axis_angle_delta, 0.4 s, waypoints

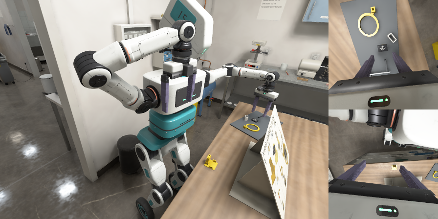R 234 -186 339, 1 1 -100, 0 100 1, 128. L 355 537 71, 0 0 -100, -99 14 0, 69. Base. Camera 612 -618 640, -63 60 -50, 68 74 3

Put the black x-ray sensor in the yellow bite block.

right position: -1.9 -2.6 0.0; rotation: -0.64 0.77 -0.02 0.4
left position: 0.0 0.1 -3.9; rotation: 0.89 -0.45 -0.08 0.3; gripper: 5.7
